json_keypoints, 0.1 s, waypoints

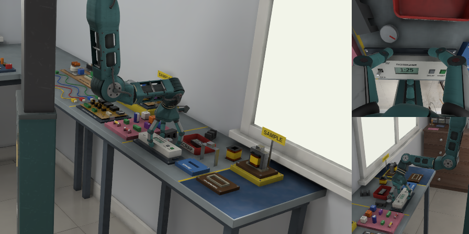R 363 157 838, -2 0 -100, -17 -99 0, 89, tips 0 -52 153, 46 26 153, -47 27 153. Base. Camera -228 -1640 1622, 31 89 -34, 95 -30 10
{"arm": {"points": [365.5, 156.2, 958.1, 371.6, 210.5, 838.1, 353.5, 102.7, 838.2], "thumb": [0.0, -52.0, 153.0], "index": [45.8, 26.5, 152.6], "middle": [-46.7, 27.0, 153.1]}, "base": [0.0, 0.0, 0.000]}

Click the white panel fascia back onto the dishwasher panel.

{"arm": {"points": [367.0, 157.9, 984.5, 369.2, 209.1, 864.5, 359.0, 107.1, 864.5], "thumb": [0.0, -51.1, 152.8], "index": [44.4, 25.3, 152.7], "middle": [-40.6, 23.4, 152.1]}, "base": [0.0, 0.0, 0.001]}
